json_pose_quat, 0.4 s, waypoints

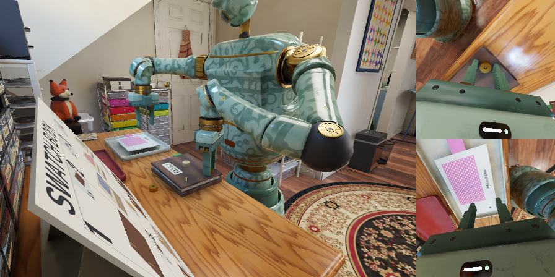R 401 -258 109, 0 1 -100, -100 0 0, 44. L 367 134 47, 1 0 -100, 84 54 1, 33. Base. Camera 714 567 317, -59 -75 -31, -79 61 2
{"right": {"position": [0.401, -0.258, 0.109], "rotation": [0.001, -0.706, 0.708, 0.004], "gripper": 0.044}, "left": {"position": [0.367, 0.134, 0.047], "rotation": [0.007, 0.477, 0.879, 0.001], "gripper": 0.033}, "base": [0.000, 0.000, 0.000]}

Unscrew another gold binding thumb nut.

{"right": {"position": [0.401, -0.257, 0.110]}, "left": {"rotation": [0.007, 0.718, 0.696, 0.003]}}
